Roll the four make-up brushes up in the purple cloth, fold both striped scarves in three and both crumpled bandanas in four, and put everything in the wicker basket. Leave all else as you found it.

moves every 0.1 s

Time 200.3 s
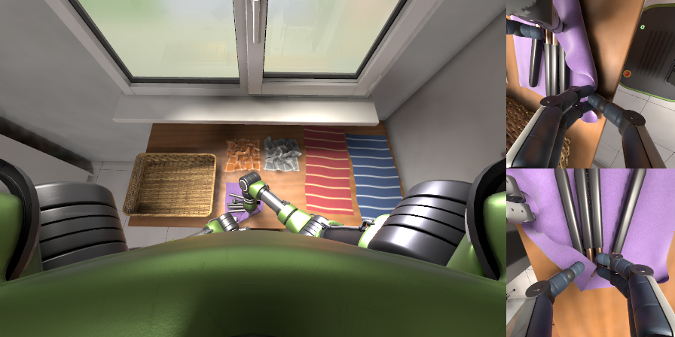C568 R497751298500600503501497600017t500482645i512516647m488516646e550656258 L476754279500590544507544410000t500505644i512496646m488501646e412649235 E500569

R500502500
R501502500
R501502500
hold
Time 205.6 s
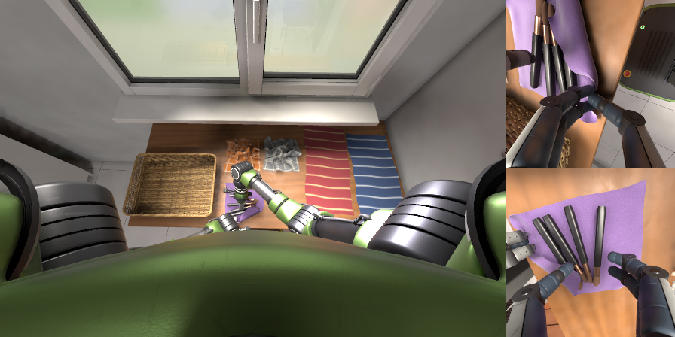C569 R487744307500600500509500600050t500466646i512533647m488533647e543655266 L476754279500590544507544410000t500505644i512496646m488501646e412649235 E500569

hold
R500500499500500500500
hold
hold
R497501500t500497500i500503500m500503500 L500497500m500513493
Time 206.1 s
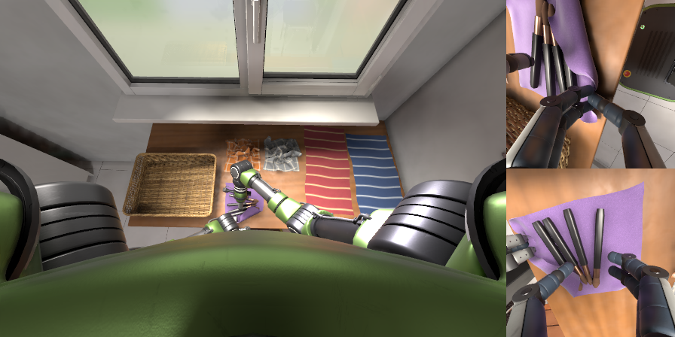C569 R486744307500600500510500600050t500466646i512533647m488533647e542654267 L476754279500590544507544410000t500505644i512496646m488501646e412649235 E500569

R494503500500499500500 L500495500499500500500t500490495i500509495m500505496
R493505500500498500500 L500493500t500505500i500495499m500491500
R493505500 L500491499498500500500t500515502i500486500m500481501
R494506500 L499490498498500500500t500518502i500484500m500482501
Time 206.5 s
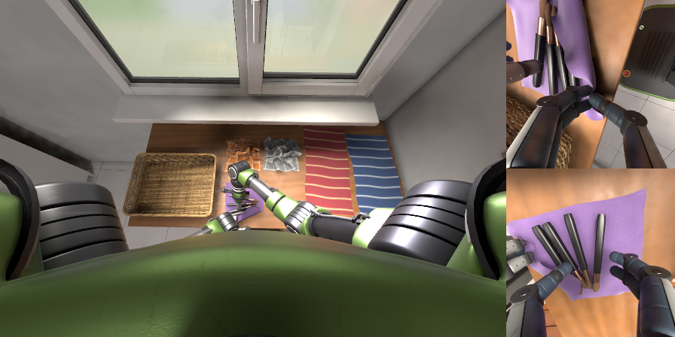C569 R485745307500600500508500600055t500464646i512535647m488536647e540654269 L476752279500590543507543410000t500506643i512493646m488496645e412648234 E500569

R495506500 L500490499498500500500i500487501
L500493499t500505500i500494500
R499502499 Li500499500
L500498499
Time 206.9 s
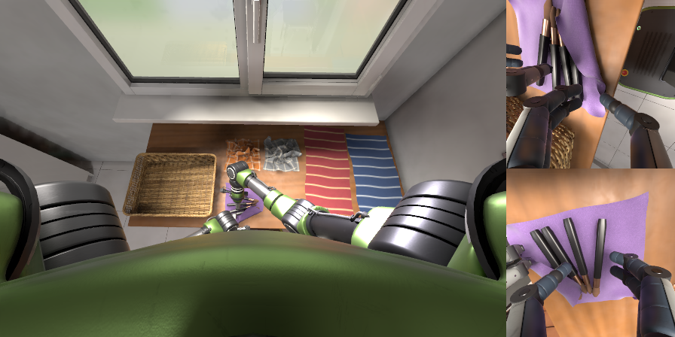C569 R483747308500600499508500600055t500463646i512536647m488536647e539653270 L476749279500591541507541409025t500522645i512480646m488481646e411648232 E500569

hold
hold
hold
R500500499 L499494499500501501500
R500502499 L497487500499501501500
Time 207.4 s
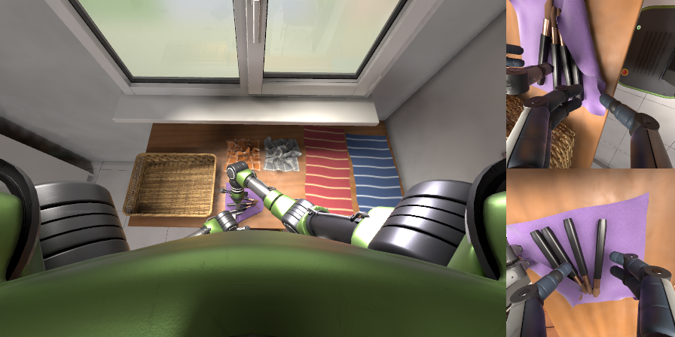C569 R483747307500600499508500600055t500463646i512536647m488536647e538653270 L475748278500591541506541409024t500522645i512480646m488480646e411648232 E500569

R499503499 L493478500498502501500
R499505499 L489471501498502501500
R499505500 L484468502498502501500
R499505500 L480468504498502501500
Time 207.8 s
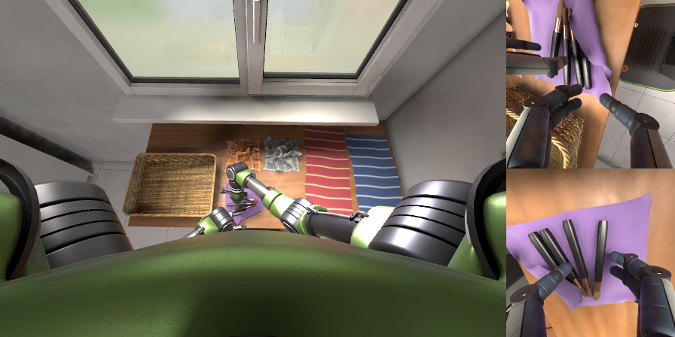C569 R482749307500600499508501600055t500463646i512536647m488536647e537653271 L471739279500592538504538408024t500522645i512480646m488480646e410645226 E500569

R500505500 L476469507499502501500
R500506499 L473471511500502501500
R501506499 L469475514500502502500
R501506499 L467479516500502502500
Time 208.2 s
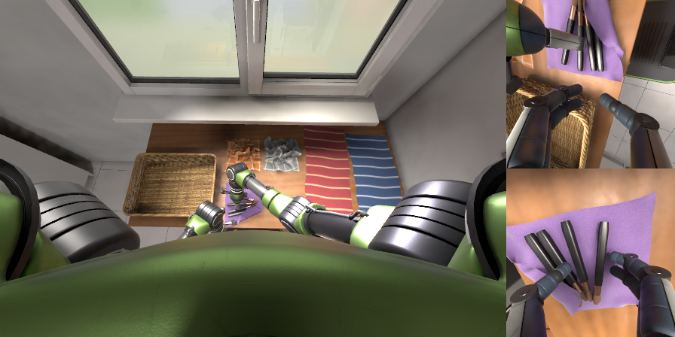C568 R482751308500600499508500600055t500463646i512536647m488536647e536652272 L461729283501593537501537407024t500522645i512480646m488480646e416642212 E500569

R501505500 L466484516
R501505500 L465488516
R501504500 L464492515
R500504500 L463494515
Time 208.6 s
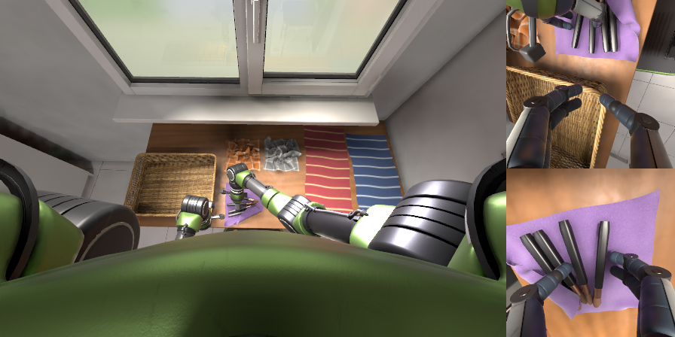C568 R482753308500600500508500600055t500463646i512536647m488536647e535652273 L449725289501593537500537407024t500522645i512480646m488480646e436641203 E500569

R500504500 L463495515
R500504500 L464496515
R501504499 L471498511
R501503499 L481499507
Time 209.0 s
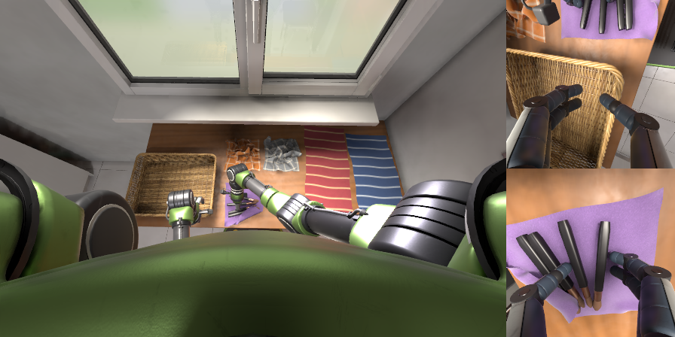C569 R482754308500600499508501600055t500463646i512536647m488536647e534652274 L437724293500593537500537407024t500522645i512480646m488480646e454644206 E500569

hold
hold
hold
hold
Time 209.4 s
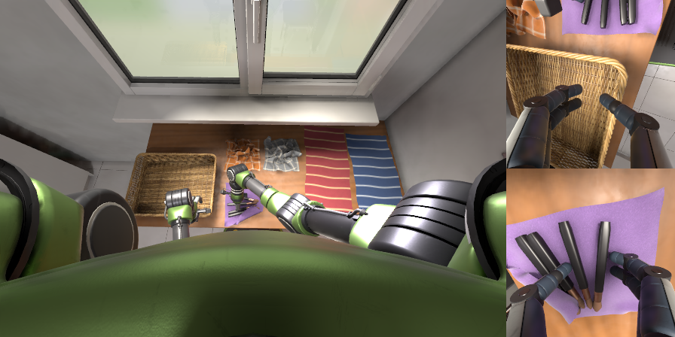C568 R482755308500600500508500600055t500463646i512536647m488536647e534651274 L436724294500593537500537407024t500522645i512480646m488480646e456644208 E500569

hold
hold
R501501499
R501502499
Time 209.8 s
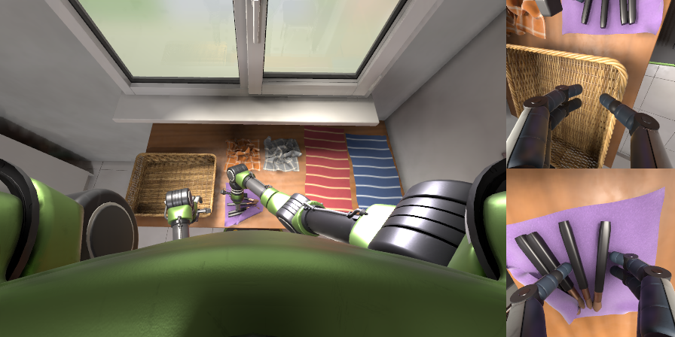C569 R482755308500600500508500600055t500463646i512536647m488536647e534651274 L436724294500593537500537407024t500522645i512480646m488480646e455644208 E500569

R500502499
hold
hold
hold
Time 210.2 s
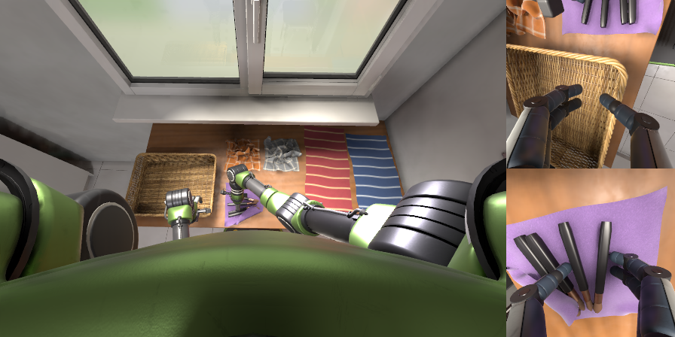C569 R482755308500600499508500600055t500463646i512536647m488536647e534651275 L436724294500593537500537407024t500522645i512480646m488480646e455644208 E500569

R501500501
R501500502
R501500504
R500499505
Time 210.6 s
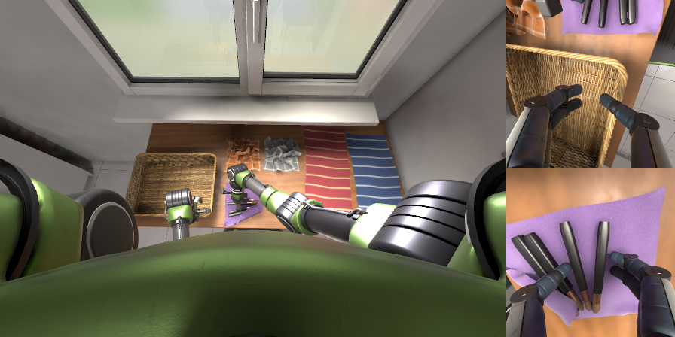C568 R482755309500600500508500600055t500463646i512536647m488536647e533651275 L436724294500593537500537407024t500522645i512480646m488480646e455644208 E500569

R500499506
R501500506500499500500
R501500507
R501500507
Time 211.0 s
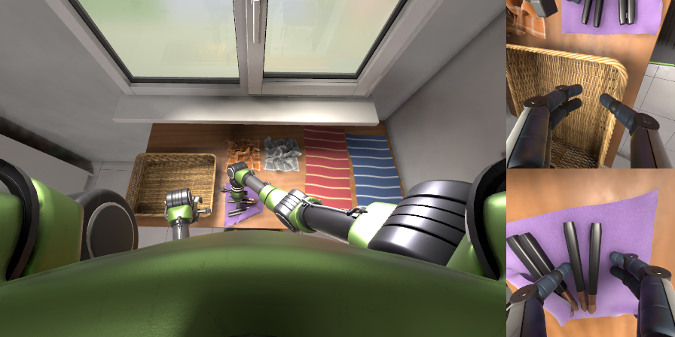C569 R482755311500600499507501600056t500463646i512535647m488536647e532650277 L436724294500593537500537407024t500522645i512480646m488480646e455644208 E500569

R501499507
R501499507
R501500507
R501500506500499500500
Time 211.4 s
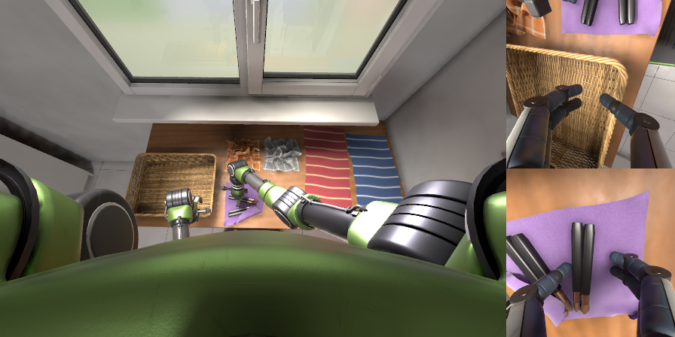C569 R482755313500600499507501600055t500463646i512535647m488536647e531649280 L436724294500593537500537407024t500522645i512480646m488480646e455644208 E500569

R501500505
hold
hold
hold
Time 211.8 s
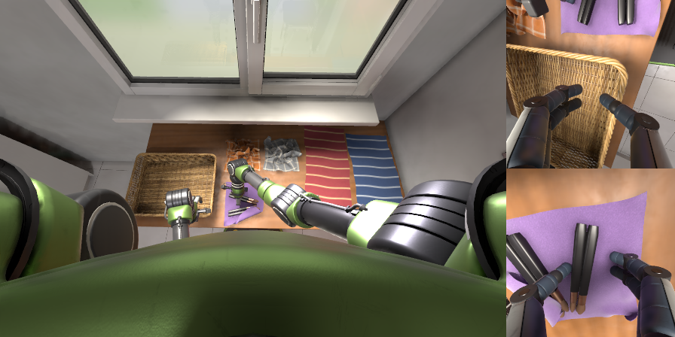C569 R482755315500600499506501600056t500463646i512535647m488536647e530648281 L436724294500593537500537407024t500522645i512480646m488480646e456644208 E500569

Rt500504500i500496500m500496500
R501499497t500512500i500488500m500488500
R500499496t500512500i500488500m500488500
R500499494500501500500t500513500i500488500m500488500
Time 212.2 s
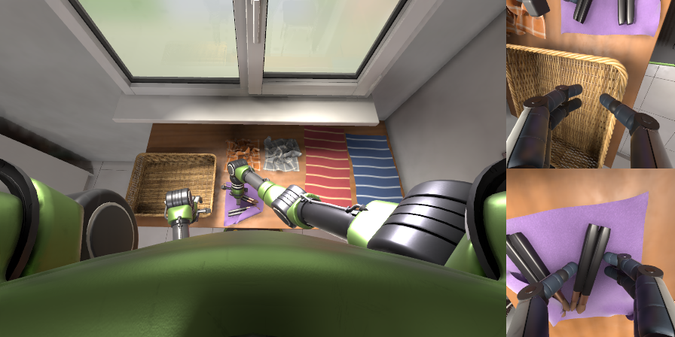C569 R482755314500600499506501600035t500473646i512525647m488526647e530649280 L436724294500593537500537407024t500522645i512480646m488480646e455644208 E500569

R500499495t500503499i500498499m500498499
R501499495t500506498i500495499m500496499
R501499495t500508497i500493498m500494498
R501500494500501500500t500510497i500492498m500492498
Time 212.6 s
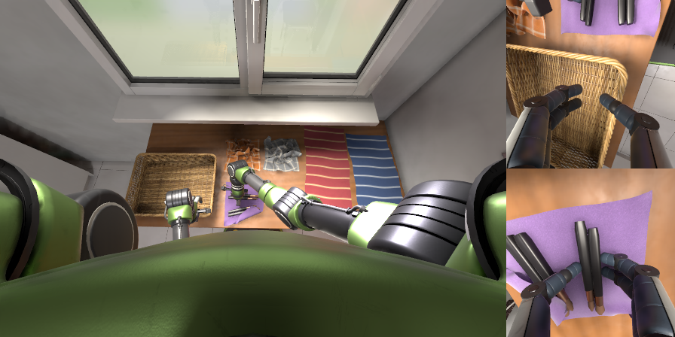C569 R482755313500600499507501600027t500478645i512522646m488522646e531650279 L436724294500593537500537407024t500522645i512480646m488480646e455644208 E500569

R500500494
R500500495i500493498
hold
Rm500494499
